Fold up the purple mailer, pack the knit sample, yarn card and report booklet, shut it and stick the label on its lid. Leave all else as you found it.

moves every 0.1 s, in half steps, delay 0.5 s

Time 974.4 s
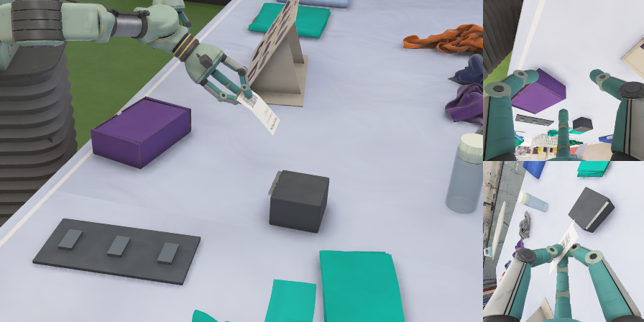C530 R502650584578560482441580511000t500491645i504501645m495501645e408596547 L458665695506593465559525577085t500552647i543475647m457475647e407624766

R440504631500490508500 L542516503473462540500
R442508631500490508500
R442516631500490508500
R442520633500490508500
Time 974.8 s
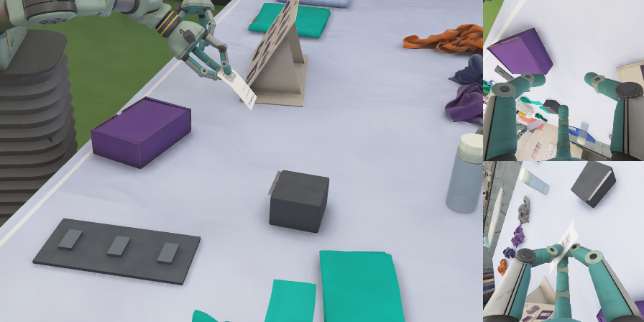C530 R491647607575564486436577508000t500491645i504501645m495501645e413588559 L475665695498581441513558580065t500543646i534480646m466480646e414630756

R444528631500490508500e530502617
R446532629500492508500
R446540625500492508500
R446544621500492506500
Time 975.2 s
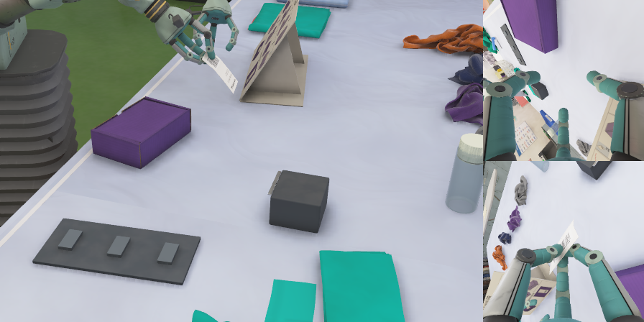C530 R480648631573568490432573504000t500491645i504501645m495501645e419583576 L483668695495570429482569570079t500548647i541476647m459476646e417633750

R448546607500492504500
R457540589500494504500
R471524556
R486510524
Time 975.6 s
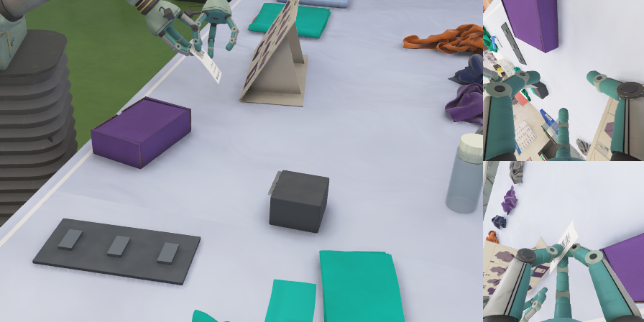C530 R471654655570571494429570500000t500491645i504501645m495501645e423584597 L483668695495570429482569570079t500548647i541476647m459476646e417633751

hold
R498498496
hold
hold
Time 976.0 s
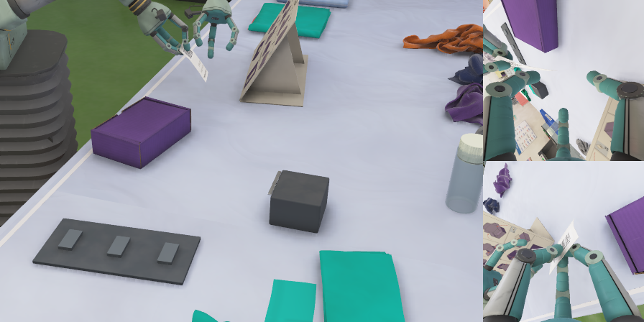C530 R462662674568573496427568496000t500491645i504501645m495501645e425588614 L483668695495570429482569570079t500548647i541476647m459476646e417633751

L496498498500498500500
R498498496
hold
hold
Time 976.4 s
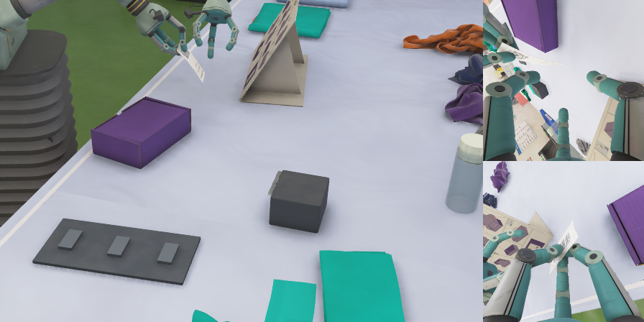C530 R461663675568574496426567496000t500491645i504501645m495501645e425588614 L483667695495571429482569570079t500548647i541476647m459476646e417633751

R498496496
hold
hold
hold
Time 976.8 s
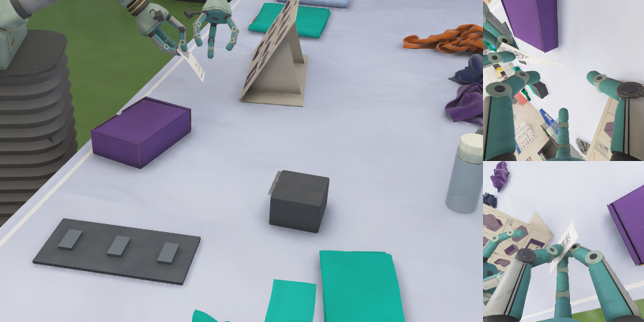C530 R461663675568574496426567496000t500491645i504501645m495501645e425588614 L483668695496570429482569570079t500548647i541476647m459476646e416633751

B499501496
B495503486
B490506471
B486509455
B482512442
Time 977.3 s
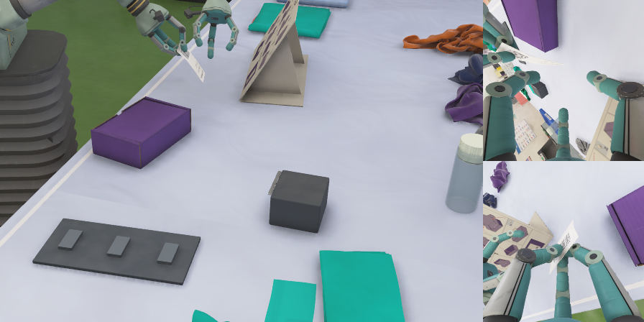C530 R461663675568574496426567496000t500491645i504501645m495501645e425588614 L483668695496570429482569570079t500548647i541476647m459476646e416633751

B479514433
R498498498 B477515427
B477516425
B477516427
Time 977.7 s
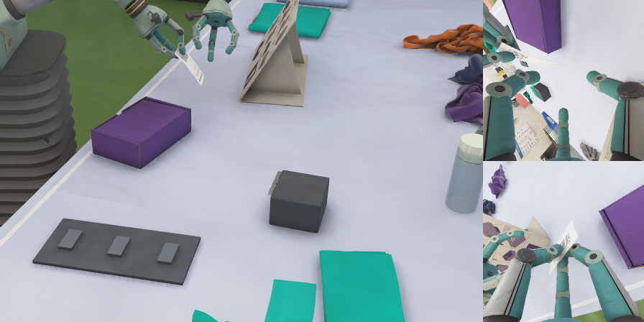C530 R459663667567574491426567502000t500491645i504501645m495501645e418588609 L482668685490570430487569571079t500548647i541476647m459476646e420633746

B479515432
B482512441
B485509454
B490506469
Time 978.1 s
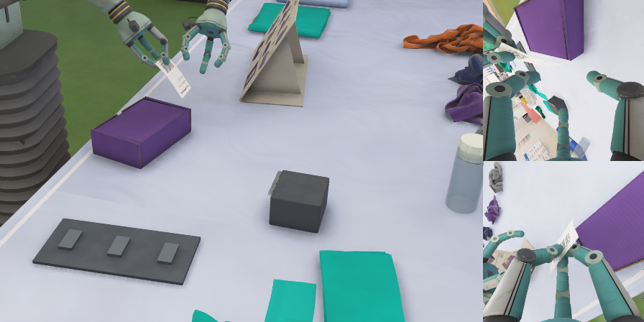C530 R449663646564574478428568517000t500491645i504501645m495501645e397588597 L475667659476570433502569572079t500548647i541476647m459476646e427633732

B495503484
hold
hold
hold
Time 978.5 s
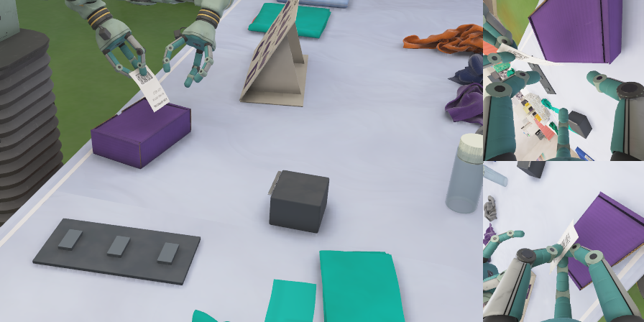C530 R437663631559574467432568529000t500491645i504501645m495501645e378588591 L465667639465570438514569571079t500548647i541476647m459476646e430633718

hold
hold
R494516500 L492506500
R492538498500498500500 L490516500500498500500
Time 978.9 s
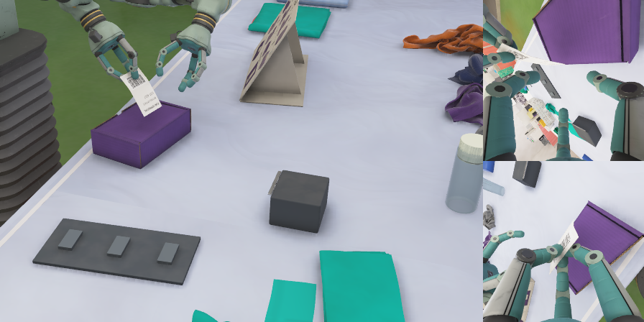C530 R436663628558574466433567531000t500491645i504501645m495501645e375589590 L464668636463570439516569570079t500548647i541476647m459476646e430633716

R492556498 L488524502
R490556498500496498500 L488524502
R486546504 L490514502500498498500
R480538506 L486506496
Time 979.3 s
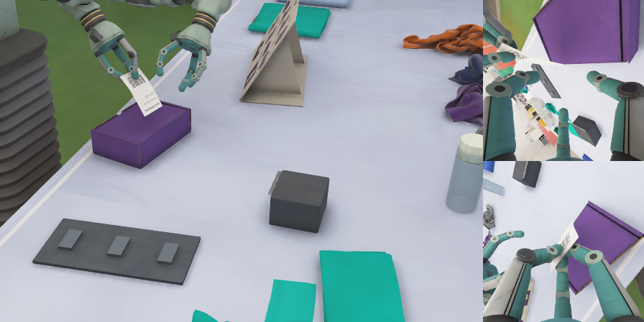C530 R435663628558574466433568531000t500491645i504501645m495501645e375589590 L463668636464570439516569570079t500548647i541476647m459476646e430633716

R476532512498500496500 L466508469
R472534512496500494500 L441516439
R472538512494500490500 L421524415
R472542512494500486500 L419526413
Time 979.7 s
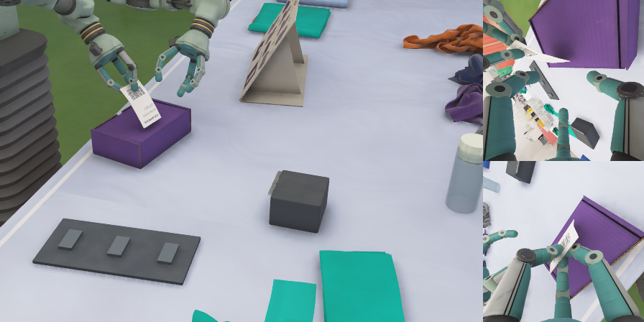C530 R434673628559573467433568529000t500491645i504501645m495501645e378595590 L462672636464570439515569571079t500548647i541476647m459476646e430637719

R476548510492500484500 L435532431
R478546510492500482500 L457538455500500500500
R486532506492500488500 L478536480
R492514504 L490528492
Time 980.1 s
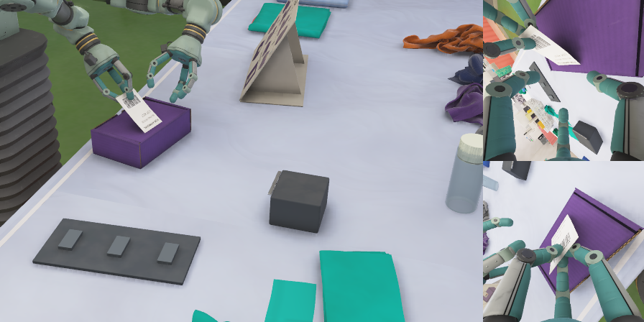C530 R430680630562571465435571528000t500491645i504501645m495501645e381598594 L454675628465571439515569571080t500548647i541476647m459476646e430641718

L496514498
Lt500502500
Lt500504500
Lt500505500
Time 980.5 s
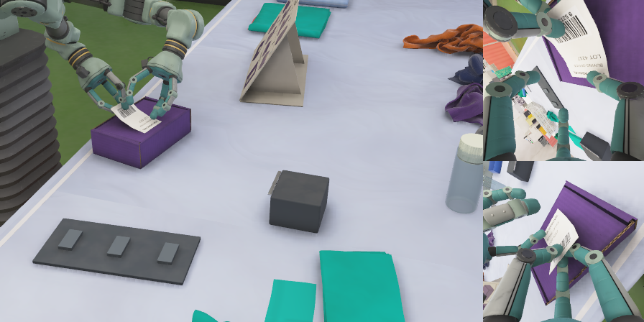C530 R427688632568563462442578524000t500491645i504501645m495501645e384603602 L446682618465571439515569571080t500548647i541476647m459476646e429646713

Lt500506500
Rt500522486i473485476m527486477
Rt500508496i490494494m510495494 Lt500507501
Rt500499500i501500500m499500500 Lt500507501
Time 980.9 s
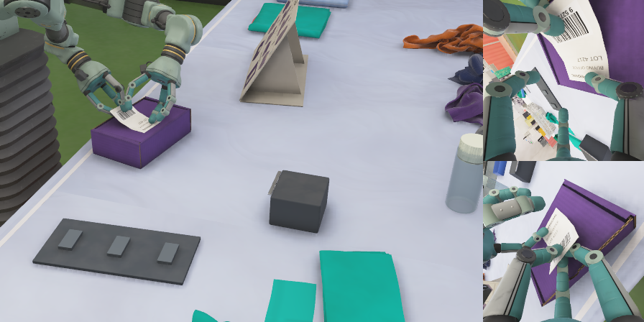C530 R427688632569562462443578524000t500491645i504501645m495501645e385604603 L446683618465571439515569571077t500544646i541476647m459476646e428647713

Rt500498500i502501500m498501500 Lt500508502
Rt500497499i503502499m498501499
Rt500497499i503502500m498502499 Lt500508501
Rt500492500i511507501m493505501 Lt500509501
Rt500493501i512508501m492506501
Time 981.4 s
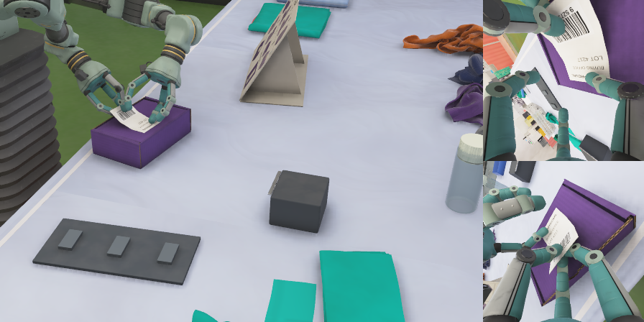C530 R426688632568562462442578524000t500489646i505501645m494502645e385604603 L445683618465571439515569571078t500545646i541476647m459476646e428647713

Rt500496501i513509501 Lt500510501
Ri509507501m496503501
Ri509505502 Lt500511501
hold
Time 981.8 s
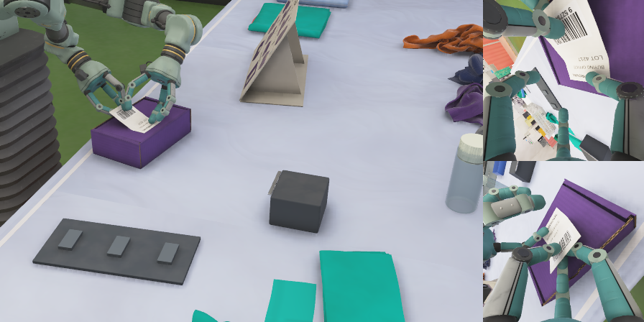C530 R427688632568562462442578524007t500485645i508504645m490504645e385604603 L445683618465571439515569571078t500546647i541476647m459476646e428647713

Lt500512500
Ri507501502m500501500
R494498498 Lt500512500
R486498502i506500502 Lt500512500
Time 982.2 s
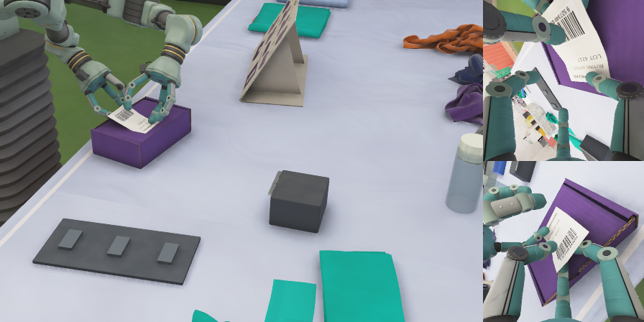C530 R427688632569562462443578524022t500481646i516512645m484509646e385604603 L445683618465571439515569571078t500546647i541476647m459476646e428647713

R476498510500500498500i499498500 Lt500512500
R462498517i495497499 Lt500512500
R452498521i494497499
R450494513 Lt500512500
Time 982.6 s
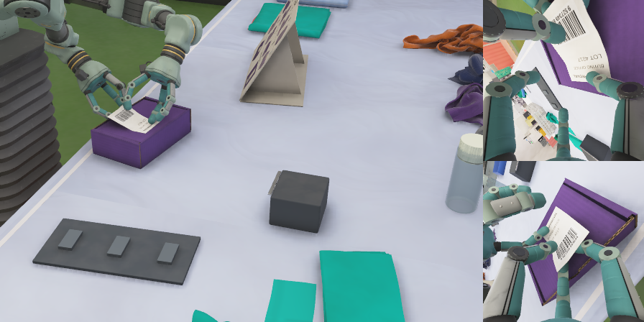C530 R426688632568562462442578524025t500481646i521512647m484509646e385604603 L445683617465571439515569571079t500547647i541476647m459476646e428647713

R454490499
R470492492 Lt500513500
hold
hold
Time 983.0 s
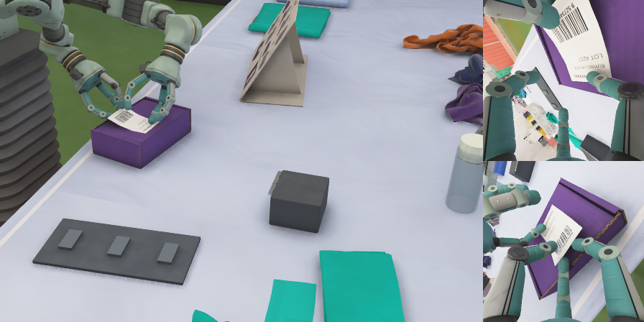C530 R421688634569562462443579524024t500481646i519510647m484510646e385603607 L445683617465571439516569571079t500547646i541476647m459476646e428647713

R498498500
hold
R496496496504502500500t500495500i504503500m496502500 Lt500513501
R486486472522510500500t500487500i511507500m488507500e487494432
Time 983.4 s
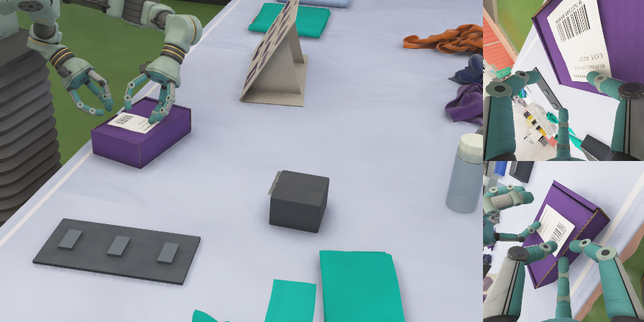C530 R415687634569561462443579524022t500481646i517509647m484510646e385602608 L445683617465571439516569571079t500548646i541476647m459476646e428647713

R475478446544520503500t500479500i518511500m482510500e468498365
R475474426562530503500
R481478420572538505500t500490500
R495482424574542509500 Lt500513500
R503484430572546511500
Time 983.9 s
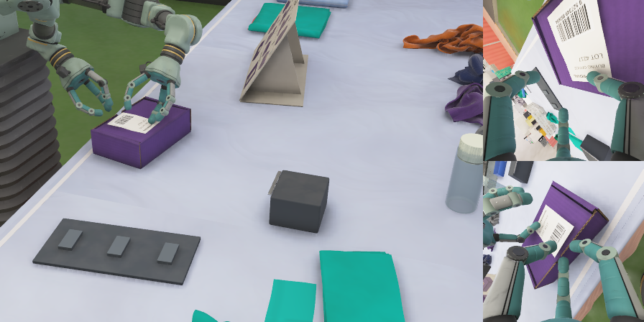C530 R414687633568563463443578528030t500476646i520511647m480511646e384602605 L445683617465571439516569571079t500547646i541476647m459476646e428647713

R511488434570548515500 Lt500512500
R515492440568548517500e408570386
R519496444568550521500e417566413
R523500448566552523500
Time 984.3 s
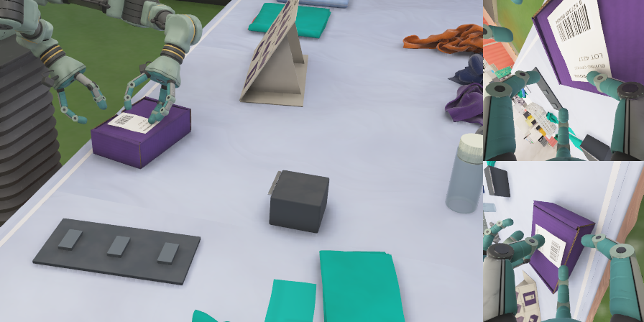C530 R411683621559577478452556567064t500459646i535520647m466520646e373606571 L445683617465571439515569571079t500548647i541476647m459476646e428647713

R525504454562552527500 Lt500511500
R529508458559552531500
R531512466557554535500
R534518477555554537500
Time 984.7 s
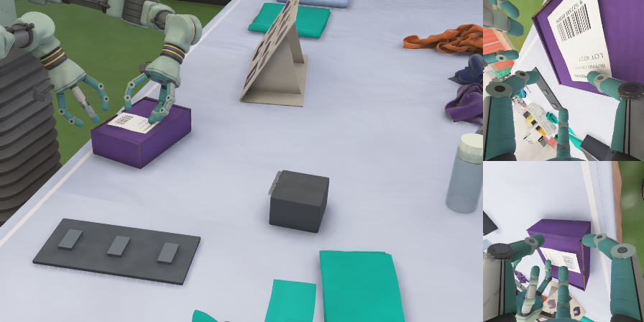C530 R413682610547588498473517595065t500459646i535520647m465520646e356618549 L445683617465571439516569571080t500548646i541476647m459476646e428647713

R534528493549552539500 Lt500510501
R534534505543546537500
R522536510528530526500
R510530508
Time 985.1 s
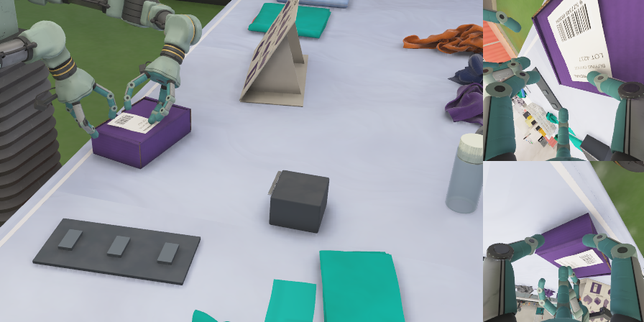C530 R418684603532593519506478597065t500459646i535520647m465520646e348628542 L445683617465571439516569571080t500548646i541476647m459476646e428647713

R500522504
R498516502
R498514502
R498518502i500499500 Lt500510500
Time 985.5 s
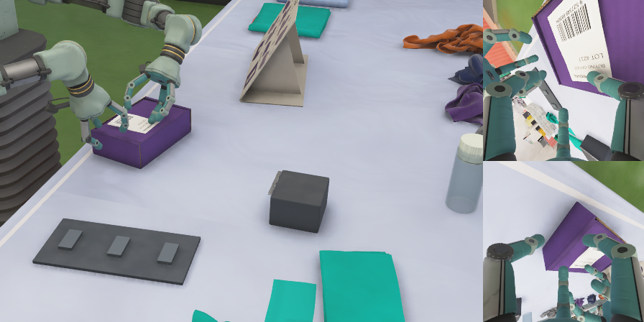C530 R423690602520591537540458582065t500459646i535520647m465520646e351637545 L445683617465571439515569571079t500547646i541476647m459476646e428647713

hold
Lt500509500
Ri499497501m499498501
hold
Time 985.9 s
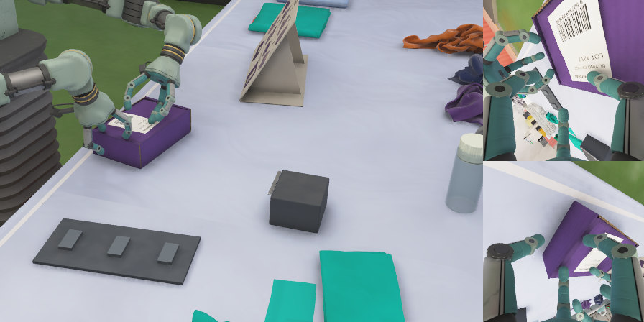C530 R423692603520590538541457580066t500459646i535522646m465521646e351639545 L445683617465571439516569571079t500548647i541476647m459476646e428647713

Ri499496501
Rm498497502 L498506506
L484506520
Ri498495501 L467506533t500509501
Ri498495501m497496502 L453506541
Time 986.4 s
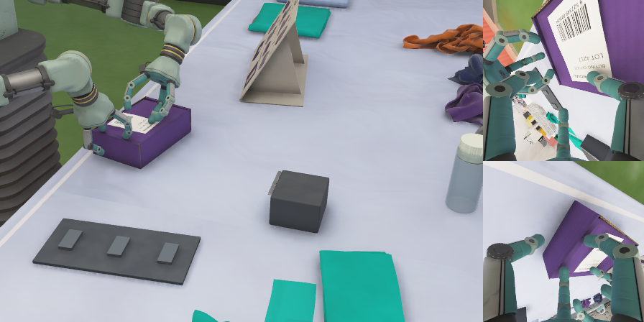C530 R424692602520590539541456580066t500459646i536522646m466522646e351640545 L445683617465571439516569571079t500547646i541476647m459476646e428647713

R498518504 L445504539
Ri498495501 L441504533
Ri498495501 L441506531
L441506531
Rm496497501 L444506527
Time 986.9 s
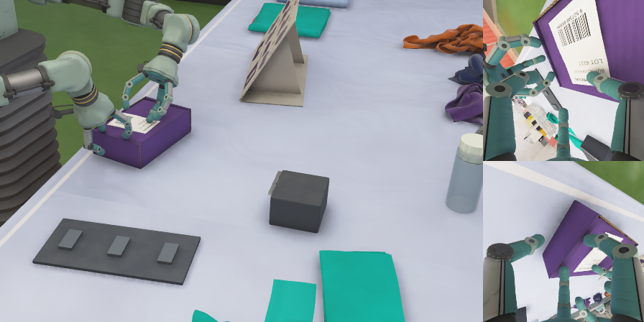C530 R424692602520590539541456580066t500459646i536522646m466521646e351640545 L442683620465571439516569571079t500547646i541476647m459476646e428648719

L454504507t500507500
Ri497495500 L464504481t500506500
L473504464
Rm496497501 L479506456t500504500
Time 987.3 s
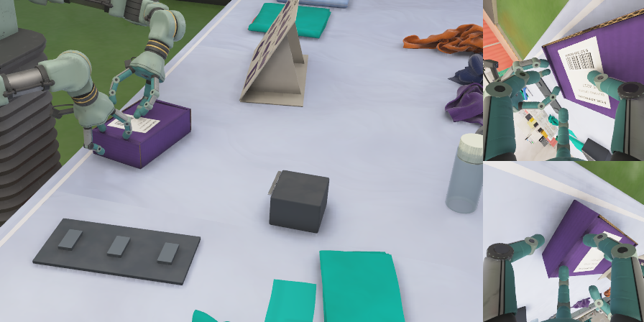C530 R424692603521590539541456580065t500459646i536521647m466520647e351640545 L432683626466571439516569571080t500549647i541476647m459476646e427651728

L503506460
Rm496498501 L531506464t500503501
L553504469t500503501
Ri498495500 L561504469t500503501
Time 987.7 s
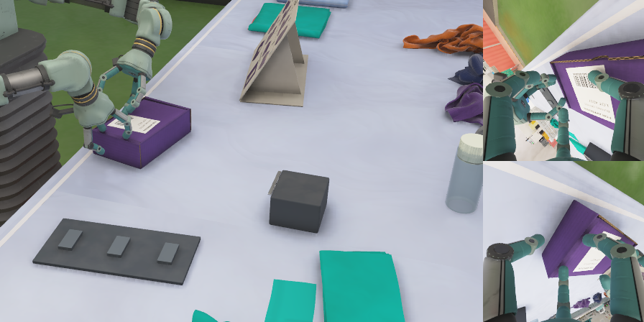C530 R424692603520590539541456580065t500459646i535520647m466520647e351640545 L425683626465571439516569571081t500550646i541476647m459476646e427652728

Rm496498500 L560504471
L560504471
Rm495498501 L560504471
L558504473
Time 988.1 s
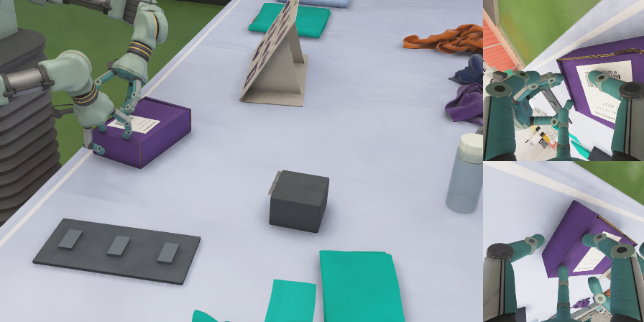C530 R424692603520590539541456580065t500459646i535521647m465520647e351640545 L426683619465571439515568571080t500549646i541476647m459476646e428651721

L540504481t500506500
hold
Ri498494500
Lt500507500
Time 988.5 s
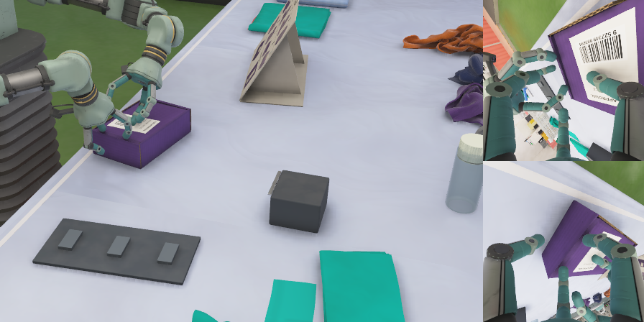C530 R424692603520590539541456580065t500459646i535521647m465520646e351640545 L436683614464571439515569571079t500547647i541476647m459476646e428648712

hold
R498518500 L504502502
R498510500 L504490502t500507501
R498502500 L504474506
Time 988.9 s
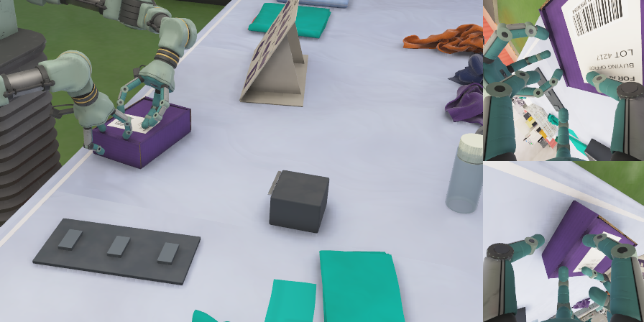C530 R424692603520590539541456580065t500459646i535521647m465520646e351640545 L442683611464571439515569571079t500546646i541476647m459476646e428647707

R498490502 L502450522
R496474500 L501430544t500500501
R486448492i499498500 L501420576t500496500
R472422480i501503500m501501500 L498422602
R455404467i501505500m503502499 L498432622t500496499
R441396459m504502499 L500442628
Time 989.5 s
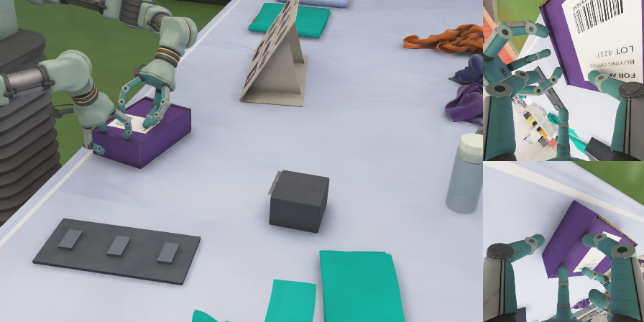C530 R424692603520590539541456580064t500459646i535519647m465520646e351639545 L443681611465571439515569571083t500552647i541476647m459476646e428645708

R429396455 L502450628
R425400455i501501500 L502454626
R427410459 L500462616
R435424465 L500470602
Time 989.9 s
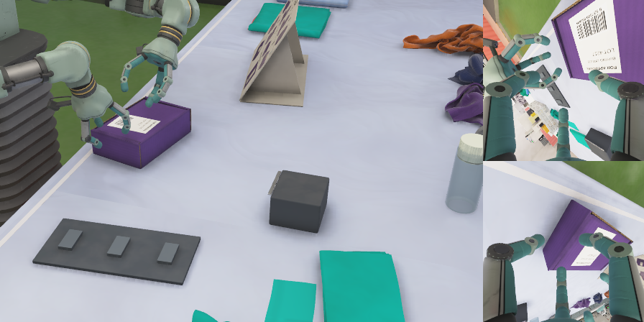C530 R421683600519591538541458581065t500459646i534517647m462519648e347632542 L444668624465571439515569571081t500549647i541476647m459476646e430638724

R456452479 L499482566
R478478492
L498496506
hold
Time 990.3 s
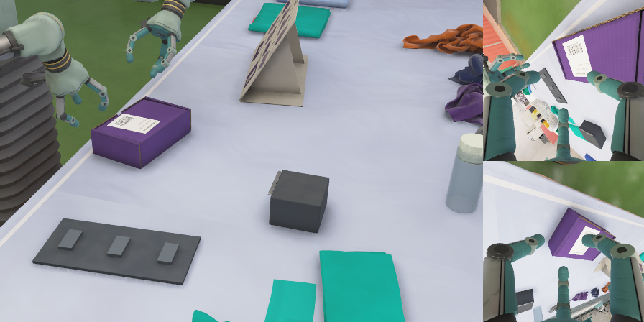C530 R409665592520591537541458581065t500459646i535520647m465520647e335623535 L444659647465571439515569571080t500548646i541476647m459476646e427634743

hold
hold
hold
hold
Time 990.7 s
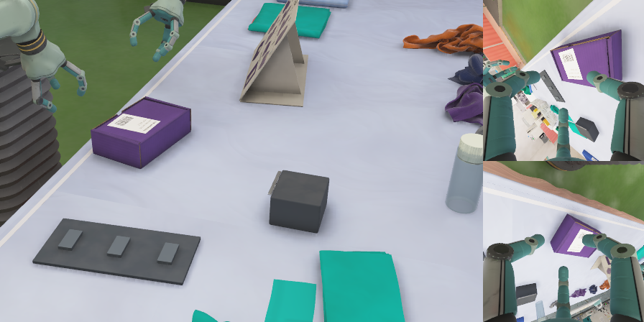C530 R402657589519591538541458581065t500459646i535520647m465520647e330620534 L444656658465571439515569571080t500548646i541476647m459476646e425633749

hold
hold
R498498500
hold
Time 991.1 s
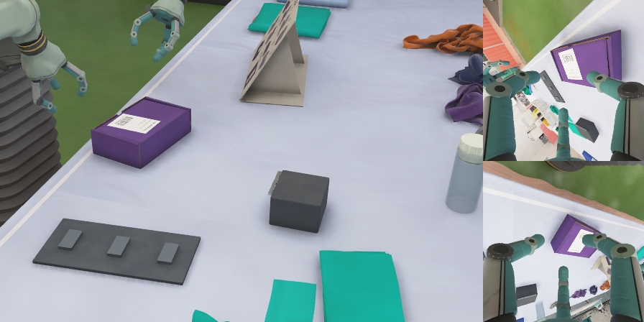C530 R402657588519591538541458581065t500459646i535520647m465520647e330620534 L444656658465571439515569571080t500548646i541476647m459476646e425633749

hold
hold
hold
hold
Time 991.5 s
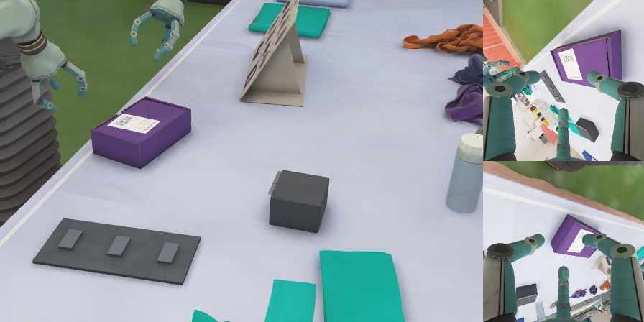C530 R402657588519591538541458581065t500459646i535520647m465520647e330620534 L444656658465571439515569571080t500548646i541476647m459476646e425633749

hold
hold
hold
hold
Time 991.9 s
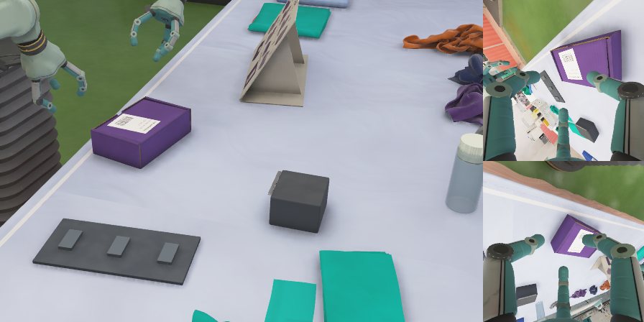C530 R402657588519591538541458581065t500459646i535520647m465520647e330620534 L444656658465571439515569571080t500548646i541476647m459476646e425633749

done
